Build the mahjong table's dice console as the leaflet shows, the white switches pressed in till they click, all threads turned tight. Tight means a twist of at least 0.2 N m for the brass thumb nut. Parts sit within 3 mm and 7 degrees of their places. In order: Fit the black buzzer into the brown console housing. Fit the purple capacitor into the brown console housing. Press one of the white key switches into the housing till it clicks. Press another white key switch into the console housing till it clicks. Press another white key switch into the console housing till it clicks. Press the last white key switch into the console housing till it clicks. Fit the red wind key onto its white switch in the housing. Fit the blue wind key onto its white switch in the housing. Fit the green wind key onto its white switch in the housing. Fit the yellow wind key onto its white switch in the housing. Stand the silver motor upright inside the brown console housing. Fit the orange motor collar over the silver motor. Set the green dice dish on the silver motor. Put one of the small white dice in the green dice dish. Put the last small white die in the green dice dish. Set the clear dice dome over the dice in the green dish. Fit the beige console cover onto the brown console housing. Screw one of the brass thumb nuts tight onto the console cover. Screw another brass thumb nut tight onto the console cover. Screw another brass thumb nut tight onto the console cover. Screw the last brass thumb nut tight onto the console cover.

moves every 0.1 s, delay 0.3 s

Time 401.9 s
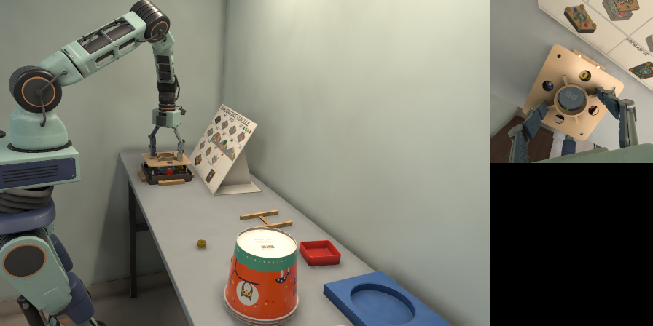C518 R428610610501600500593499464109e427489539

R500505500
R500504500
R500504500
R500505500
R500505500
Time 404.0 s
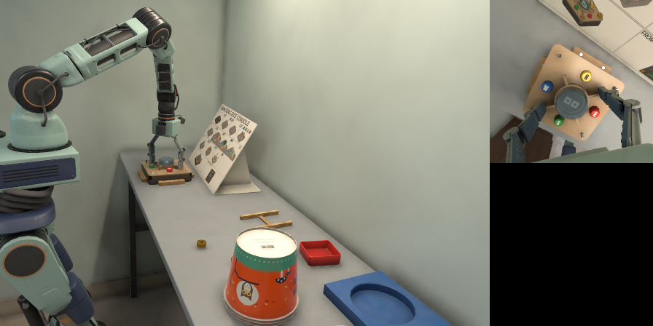C518 R428619610501600500593499464117e428493543

R509466481
R514475469500500501460
R519485459500500501460
R522493453499500500460
R522496452499500500460e506486464
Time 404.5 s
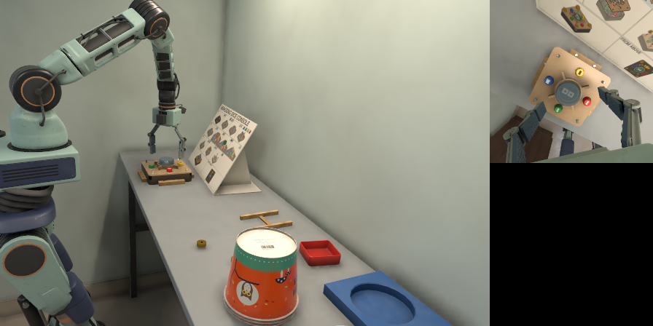C518 R431605605501600500593499464117e428482532

R522498452499500500460
R522499451500500500464
R522500452
R522500452
R523501452
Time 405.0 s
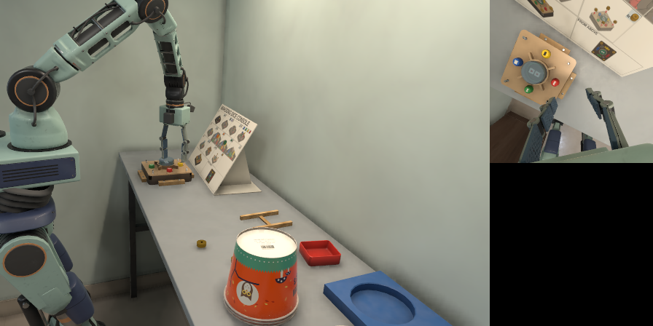C518 R443601579501600500593499464055e430473512

R522502452e502497466
R522502451
R522502451
R522502452
R522503453
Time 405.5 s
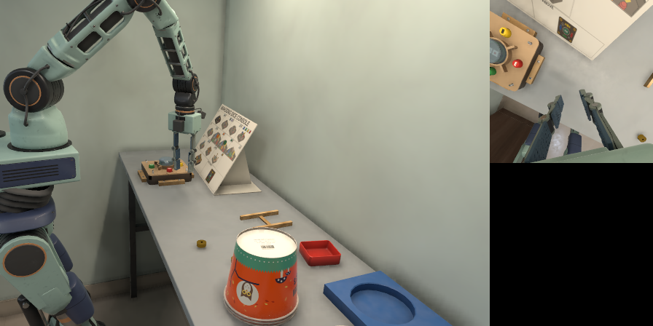C518 R455602553501600500593499465041e431470494

R523504452499500500500
R523504451e500505470
R522504452e500507469
R522505452
R522505453
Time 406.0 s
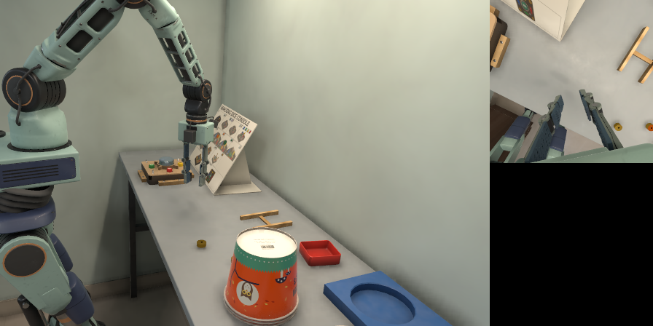C518 R469604524501600500594499465041e430471477

R522505452
R522506452
R522507452
R522507452e500515474
R522507453e500517474
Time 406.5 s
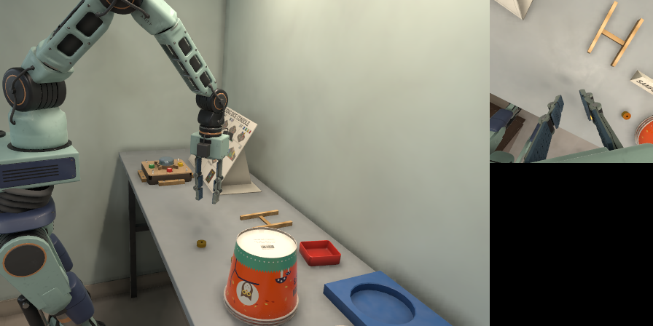C518 R480606501500600500594500465041e430475462

R522509452e501518476
R522510452e502519478
R521513454e503521480
R520516457e504523483
R515519466e506522487
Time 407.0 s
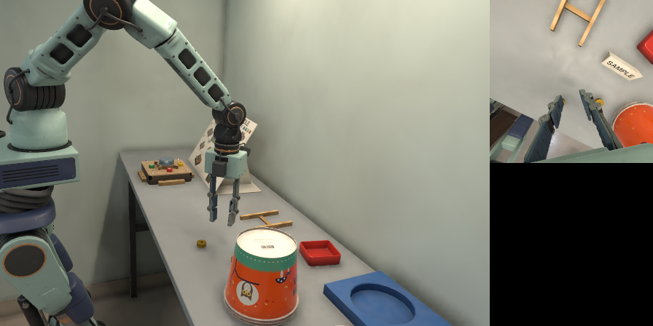C518 R492610475500600500594500465041e431485448

R508520482e506517493
R503516495
R501507500
hold
hold
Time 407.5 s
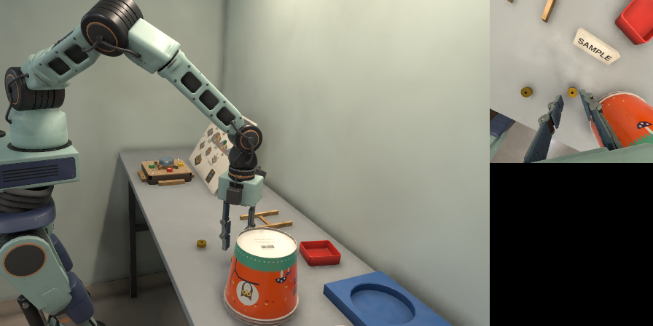C518 R500620458500600500594500465041e434496442

hold
R500506501
R500512502
R501513502
R501509502500500500479
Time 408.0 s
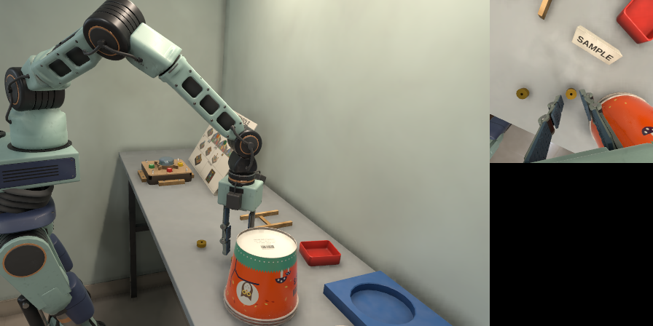C518 R500621458500600499594499465041e434496442

R500505501
hold
hold
hold
hold
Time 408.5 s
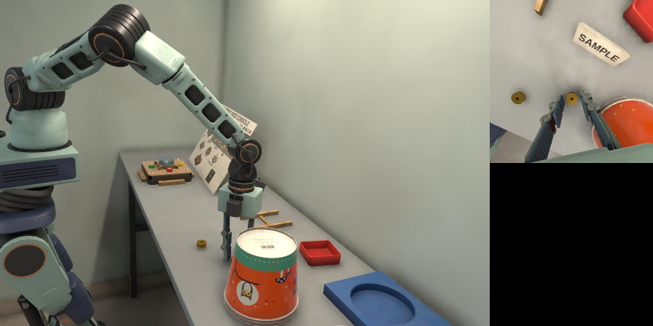C518 R500626459500600499594500465026e436499443

R500497501500499500493
R498487506500495500500
R495477514500489500500
R490475528500477500500
R486479541500467500504e495484507
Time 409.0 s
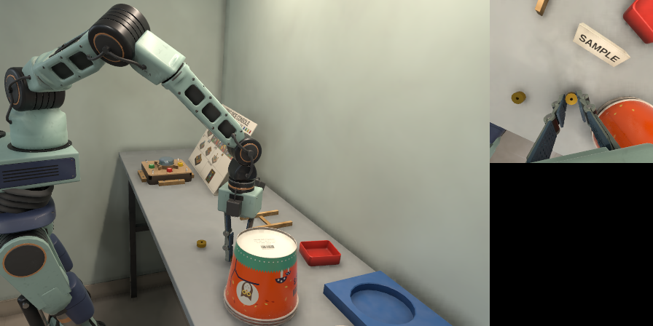C518 R500624460500600499595500468025e435497443

R484483547500464500500e497487508
R484486548500466501500e500490510
R483488549500468501500e502492512
R483489550500469500500
R483490548501470500500
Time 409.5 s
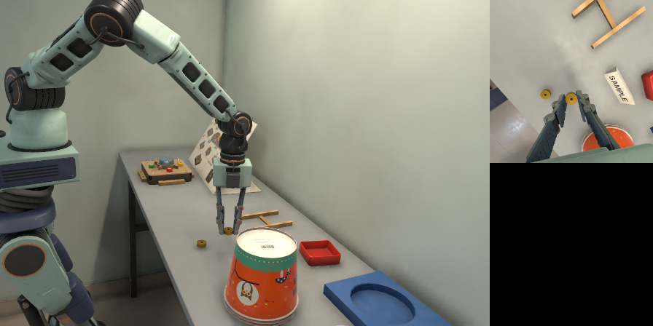C518 R493613480501600499598500522025e433488448

R483491549501470501500
R483492549500471501500
R483492549500472500500e509500516
R483492550501472500500
R482493549501472500500
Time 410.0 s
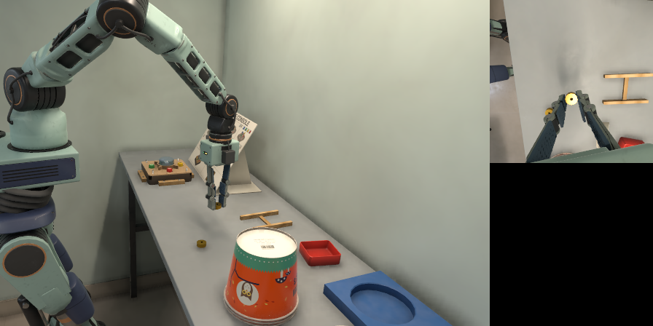C518 R482607510501600499566501575025e435485457

R483493549501472500500
R483493549500472500500
R483495548500472501500e513509524
R483495549501472501500e513512524
R483495550501471500500e513511527
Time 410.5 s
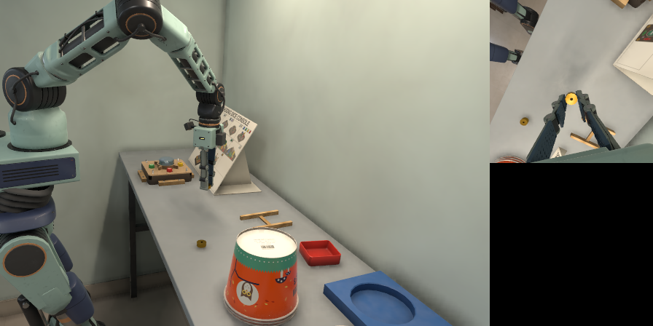C518 R472603536501600499518501598025e441486469

R483495549501471499500e512511530
R482497550501471500500e511512533
R483498549500472500500e510514535
R483497550501470500500
R483498549501470500500
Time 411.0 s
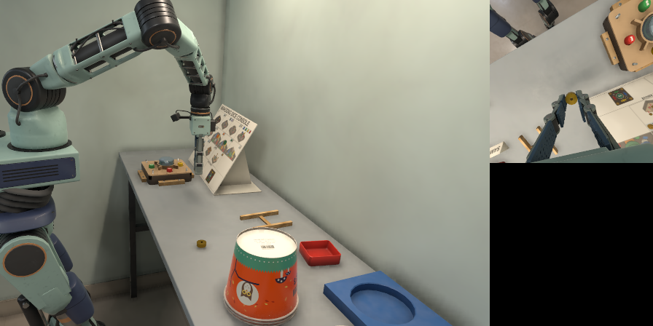C518 R464602560500600500470501595025e447492484

R483500549501469499500
R483502549500468499500e503519541
R484506547500469500500e502522540
R485510542501473500500e500522537
R490515527501483499500
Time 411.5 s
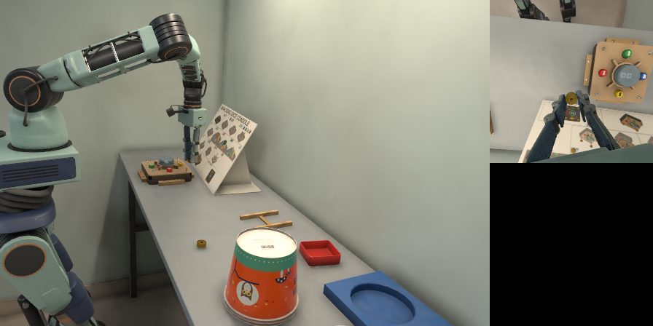C518 R454601587501600499422501563025e450501506

R496517512
R500511502
hold
R500500499
R500500500
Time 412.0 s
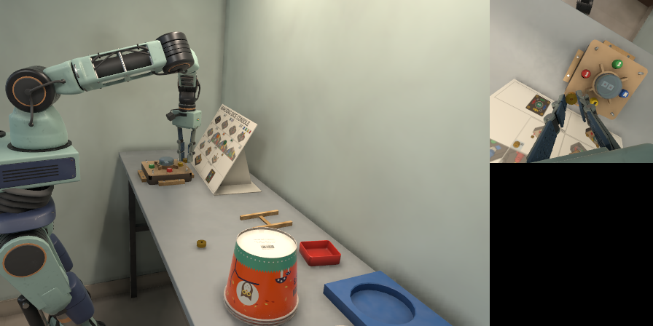C518 R449608600501600500408501540025e449509518

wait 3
R500501500
R501503501
R501504502
R501504503
R501504502
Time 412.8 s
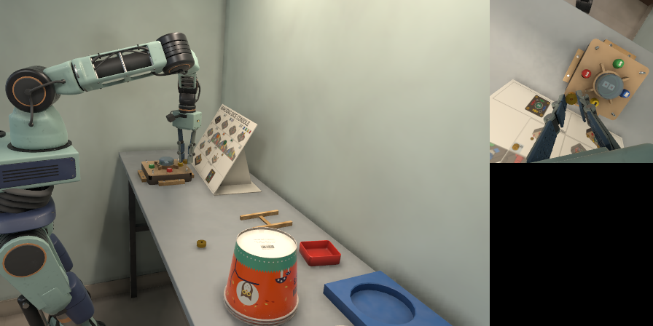C518 R449608600501600500409501540025e449509518

R501505502
R501505502
R501505501
R501505500
R500505500
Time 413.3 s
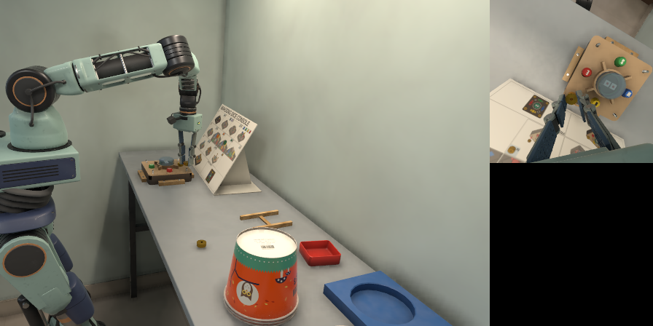C518 R450611601501600500408501540025e449511520

R500505500
R500505500
R500505500
R500505500
R500504500
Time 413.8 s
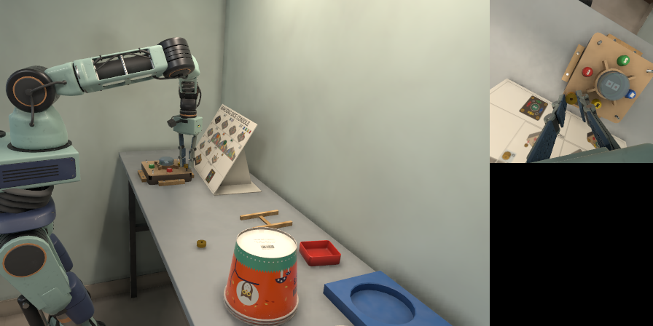C518 R450614601501600500408501540024e450512520

hold
hold
R500501500500523501500e500500500
R500501500500547501500
R500501500500556500500
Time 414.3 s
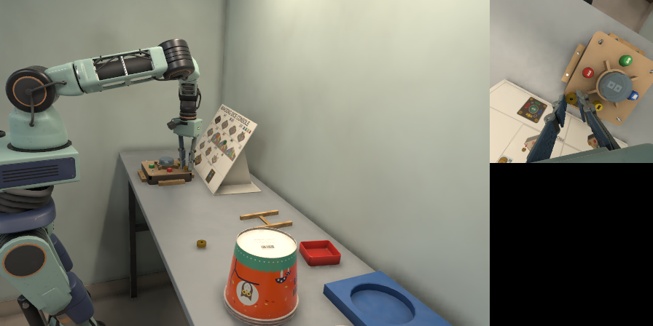C518 R450615601501600500409501540024e450513520

R500501500500555500500e495489505
R500501500500557500500
R500501500500556500500e495491505
R500502500500556500500
R501502500500556500500
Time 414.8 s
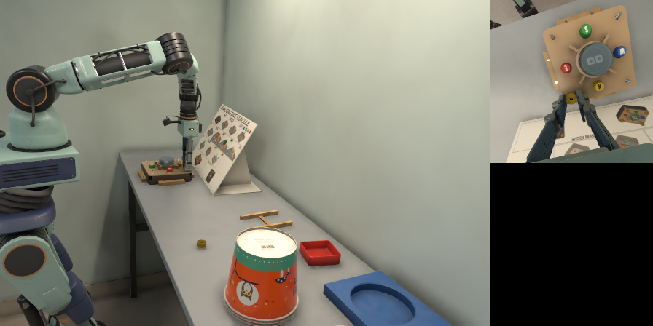C518 R450615601501600500481500598024e447508522

R501502500500556500500e493490507
R501502500500556500500
R501502500500557500500
R501502500500557500500e492490509
R501502500500556500500
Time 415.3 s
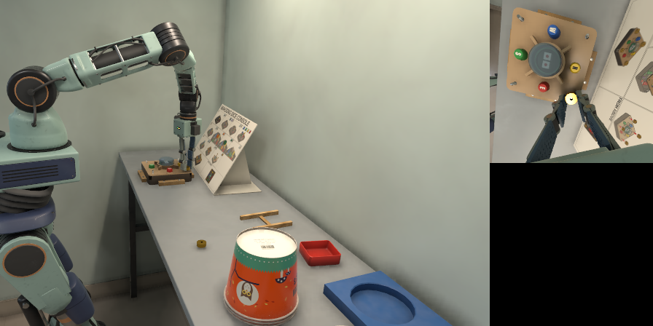C518 R450615601501600500575499566024e444502526

R501502500500557500500
R501502500500556500500e489490510
R501502500500556500500
R501502500500556500500
R501502500500556500500e489492511
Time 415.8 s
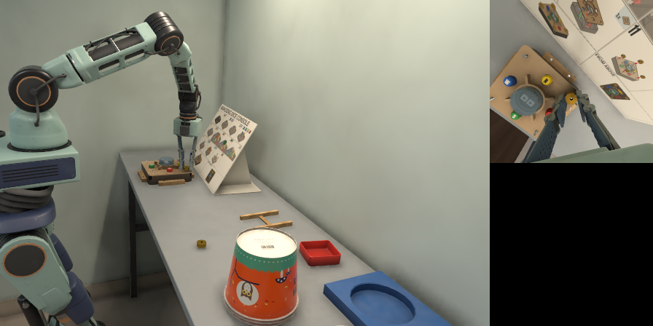C518 R450615601501600500594499467024e438495530

R501502500500556500500
R501502500500556500500
R501502500500557500500
R501502500500556500500e487494512
R501502499499556500500
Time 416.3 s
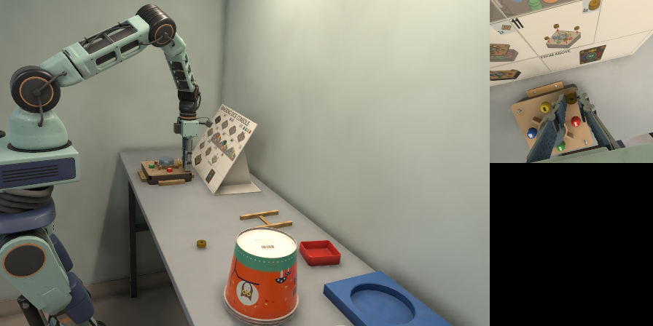C518 R450615601501600500508500400024e431490536

R501502499499556500500
R501502499500556499500e486495512
R501502499499556499500
R502502499499556500500
R502502499500556499500
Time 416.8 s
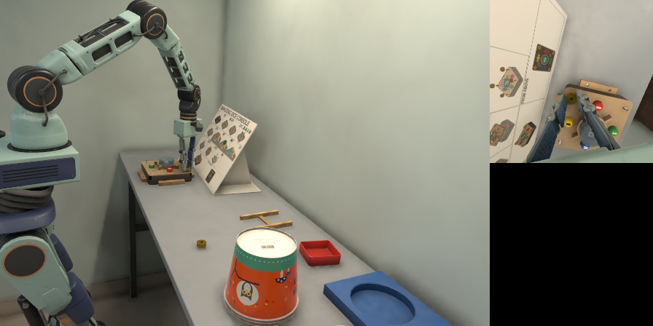C518 R450615601500600500424500435024e423487542

R501503499500557499500e477497519
R502503499499555499500e469499525
R502503499499547499500e466502527
R502503499499537499500e469505524
R502503499499527499500e472507522
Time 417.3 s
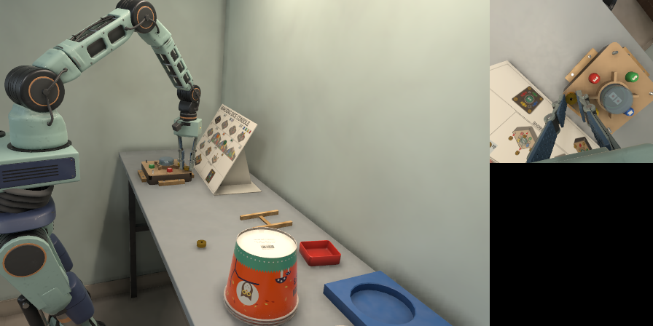C518 R450615601500600500409500541024e412485550

R503503499499518499512
R503503499499509499500
hold
R499500500
R499500500500496499500e493501504
